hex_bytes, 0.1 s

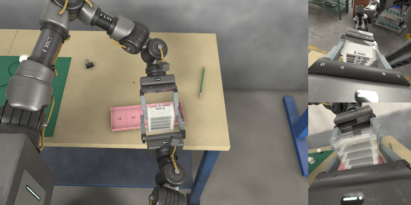R 25 860 521, -13 0 99, 99 0 13, 110. L 26 823 514, 11 42 -90, -99 0 -12, 90. Camera 1009, 0 83 56, 100 0 0

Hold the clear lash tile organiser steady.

800800800800800800000800800800800800800466
